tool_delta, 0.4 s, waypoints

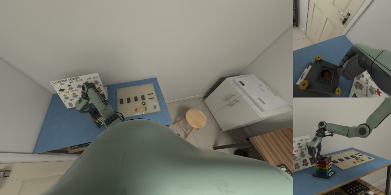R -509 784 351, 0 100 0, -86 0 -50, 3, tips 20 41 147, 21 72 149, 8 52 81, -13 49 73. Base. Camera 941, 0 85 53, 100 0 0

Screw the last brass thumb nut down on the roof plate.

R500500499500500567497t501510497i502490497m500500496r500502496 B500500500
